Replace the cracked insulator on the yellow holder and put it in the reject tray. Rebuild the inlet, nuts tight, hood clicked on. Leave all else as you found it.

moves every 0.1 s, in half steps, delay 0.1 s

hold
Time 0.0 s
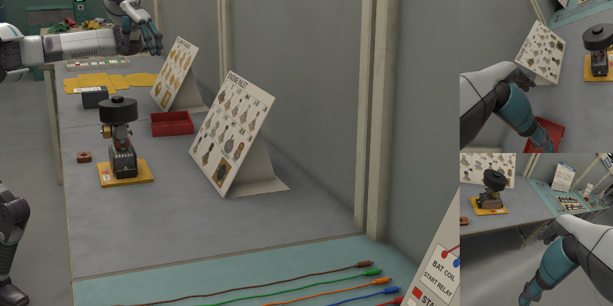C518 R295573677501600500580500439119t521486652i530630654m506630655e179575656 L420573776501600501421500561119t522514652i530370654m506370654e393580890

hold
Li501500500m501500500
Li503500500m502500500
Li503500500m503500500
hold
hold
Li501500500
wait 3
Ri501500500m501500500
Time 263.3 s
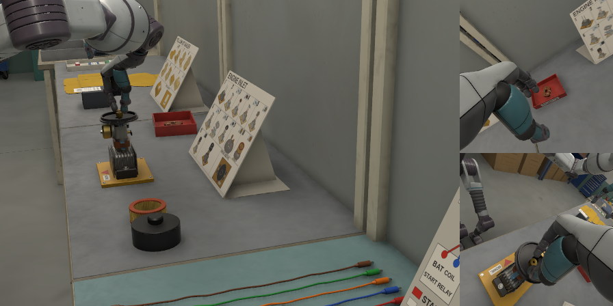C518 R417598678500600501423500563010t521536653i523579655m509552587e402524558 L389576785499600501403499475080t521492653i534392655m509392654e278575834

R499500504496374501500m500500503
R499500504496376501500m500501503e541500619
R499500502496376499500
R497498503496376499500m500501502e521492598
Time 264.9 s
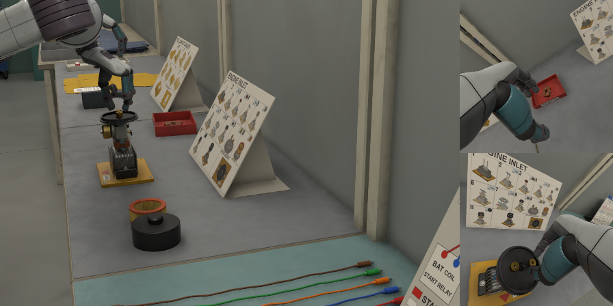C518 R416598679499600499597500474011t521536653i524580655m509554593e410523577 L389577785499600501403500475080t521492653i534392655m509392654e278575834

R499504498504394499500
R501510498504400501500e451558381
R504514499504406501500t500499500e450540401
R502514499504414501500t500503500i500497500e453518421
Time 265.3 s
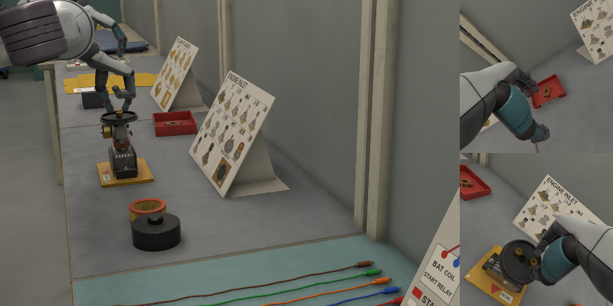C518 R416599678500600499588501547011t521536653i524580655m509554593e402532553 L389576785499600501403500475080t521492653i534392655m509392654e278575834

R502514499506422500500i500496500e462518442
R502512499505426503500e475524459
R504512499505438503500t500503501i500501500e485522475
R502508501504464501500e495518487
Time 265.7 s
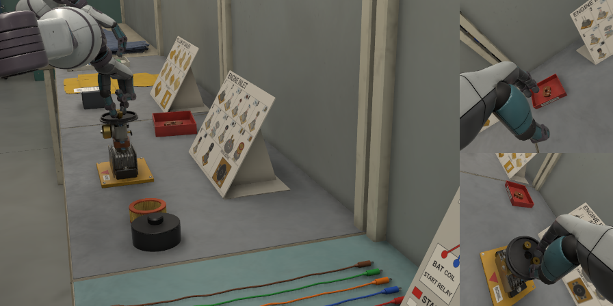C518 R416602678500600499550501587007t521539653i523578655m509554593e395535541 L389577785499600501403500475080t521492653i534392655m509392654e278575834

Rt500501499i500496499m500500499e496506493
R500500500t500506498i501490498m500500497
Rt501511496i502485496m500499496
R500498500500508500500t501511497i502486496m500500496e502506499
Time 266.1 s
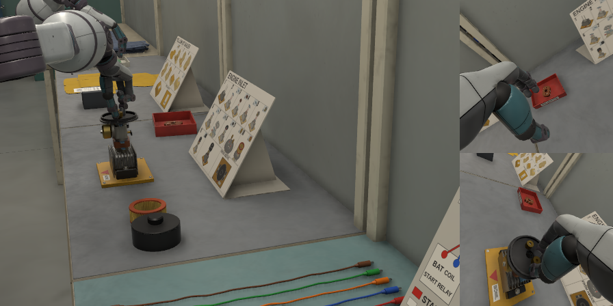C518 R417602678500600501541499591004t521541653i524576655m509554591e394537539 L389577785499600501403499475080t521492653i534392655m509392654e278576834

R498500499500534500500t501512496m500500496e506504507
R498500499500560500500m500500496
R498498499500572500500t502511497i502487496m500500496
R498498501498578501500m500500496
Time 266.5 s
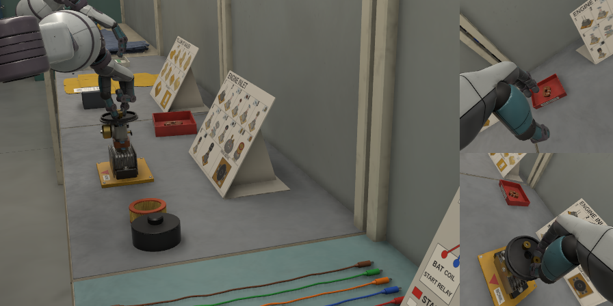C518 R417603678499600501566499575003t521542652i524575655m509554586e395537541 L389577785499600501403499475080t521492653i534392655m509392654e278575834

R498500501498584499500e539460571
R498498499498588499500m500500496
R496498501498596499500e549452609
R496498501496604499500
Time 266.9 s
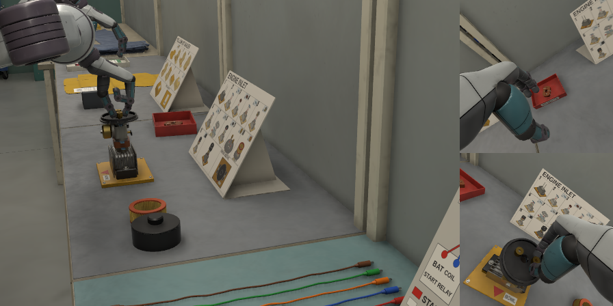C518 R417603678499600502597500524003t522542652i524575655m509554581e402531553 L389577785499600501403499475080t521492653i534392655m509392654e278575834

R496498501495610497500m500501498e549456640
R496498501495616497500
R499496502496612499500
R499498502494604502500
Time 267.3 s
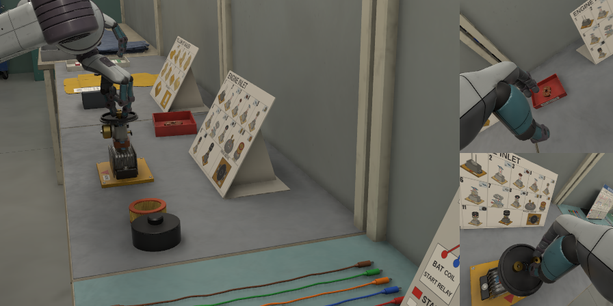C518 R416603678501600503585501447003t522542652i524575655m509555579e411525578 L389577785499600501403499475080t521492653i534392655m509392654e278575834

R498498501494600502500
R499498502496608501500e515506566
R499498502496616501500e510502553
R499498502496622501500
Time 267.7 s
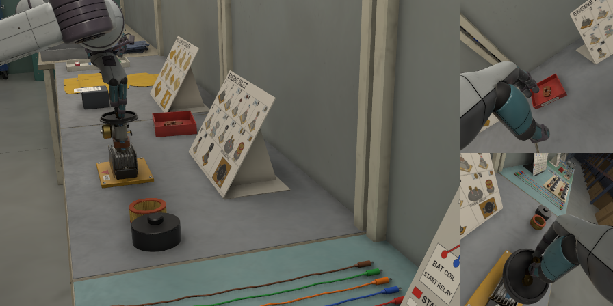C518 R416603679501600501524501403004t522541653i524575655m509555579e416527595 L389577785499600501403499475080t521492653i534392655m509392654e278575834

R501498502498624501500e503506512
R501498502498624501500
R501496502501624502500e497508464
R502498501501624502500
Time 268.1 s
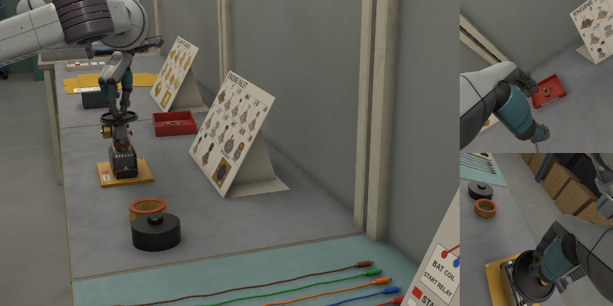C518 R416603679502600499440500420004t522541653i524575655m509555579e417528597 L389577785499600501403499475080t521492653i534392655m509392654e278576834

R502498499502624501500e486506423
R502498499502624501500
R502498499502626501500e468498393
R501498498504626501500
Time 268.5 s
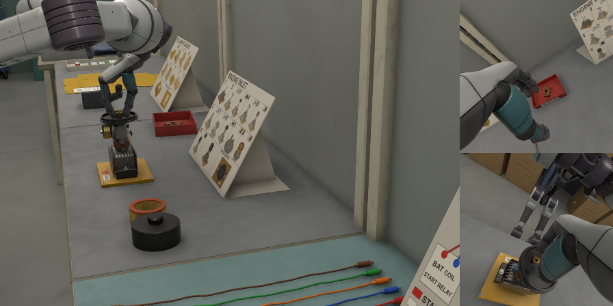C518 R417603679501600498400501497004t522541653i524575655m509555579e414529583 L389576785499600501403500475080t521492653i534392655m509392654e278575834

R501498498504624501500e448492379
R501498498504620501500
R499498498504616499500t502509498i502489497m500501500
R499498498504604499500t501504499i501495499e437464417
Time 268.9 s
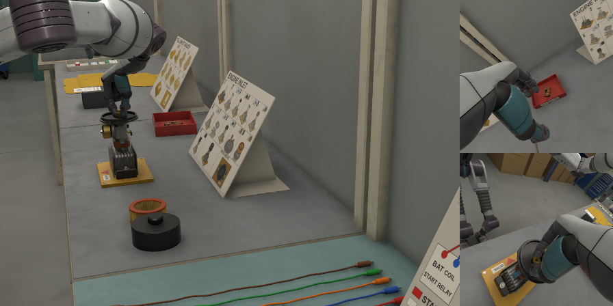C518 R417603679499600498434501575004t521541653i524575655m509555579e405527561 L389576785499600501403500475080t521492653i534392655m509392654e278575834

R499498498506590498500t501500500i500501500m500499500
R499498498504580499500t500499500m500499500e443432465
R498498499504556499500
R498498501503526497500t501499500i499500500
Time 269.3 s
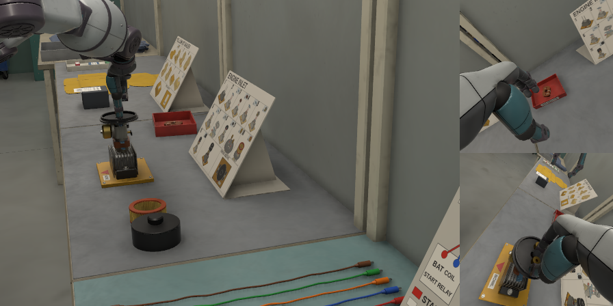C518 R417602678498600499491500600006t521540653i524577655m509555579e393516550 L389577785499600501403499475080t521492653i534392655m509392654e278575834

Rt501498500i500502500
R502500499t501498500i500502500
R502500499500500500500
Rm500500502
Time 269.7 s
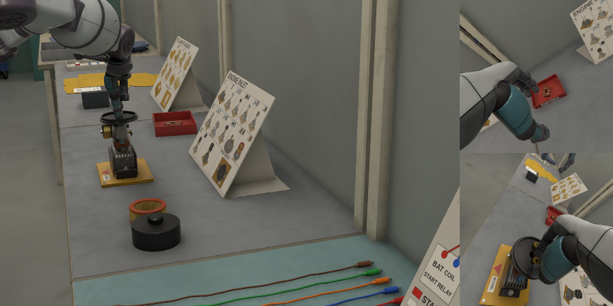C518 R417602678499600501497499600008t522539653i524579655m509555579e390512549 L389577785499600501403499475080t521492653i534392655m509392654e278576834

R500498500500494500500t499498500
R500494500500466500500m500500501
R502490499500438500500m500500503
R504488499501420502500i500501500
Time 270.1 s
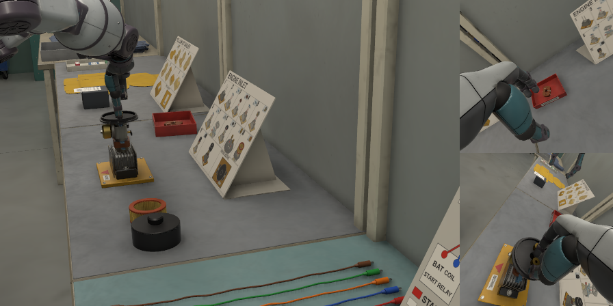C518 R416601678500600500481500598010t521537653i524579655m509555580e392515549 L389576785499600501403500475080t521492653i534392655m509392654e278575834

R502484501499404502500m500499508
R501480504498388501500m500500506e561526585
R500484506498380501500m500501505e563514608
R500492506497376503500t500499501m500500503e559512617
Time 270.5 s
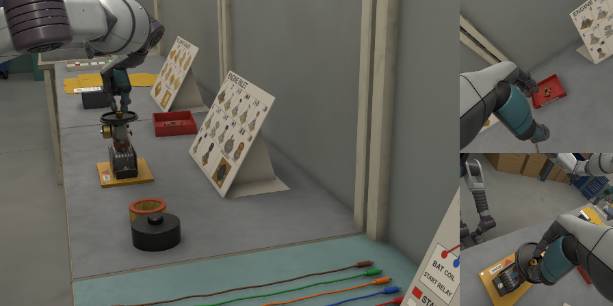C518 R417598678501600501421500561010t521537653i524580655m509554588e403526558 L389576785499600501403499475080t521492653i534392655m509392654e278576834

R499500504497376503500m500500503e550504623
R499502504496376501500m500500503
R499498502496376499500m500500503
R497498503496376499500e523496595
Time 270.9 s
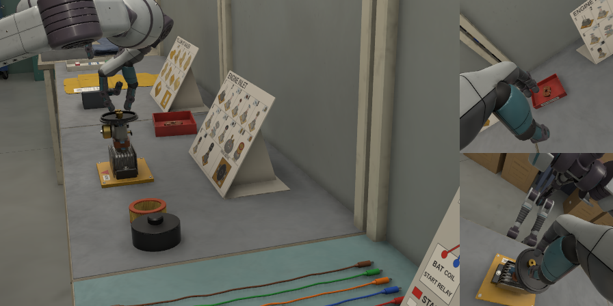C518 R417598679500600501403500477011t521536654i524580655m509554591e413528581 L389577785499600501403499475080t521492653i534392655m509392654e278576834

R496498501496376499500
R498498501495374497500e507488560
R498500501497376497500e498474540
R498498501498376499500e489458521
